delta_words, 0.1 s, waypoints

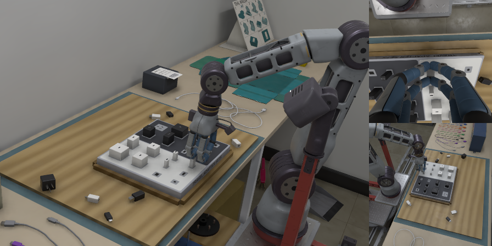R 122 699 1183, -4 100 2, -49 0 -87, 0, tips 18 -7 146, 18 5 147, -18 5 145, -18 -7 145. Base. Camera 789, 5 45 89, 99 -11 0

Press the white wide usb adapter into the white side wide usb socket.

R right 0 tipaway 0t500503499i500494498m500496499r500504499 B500500500
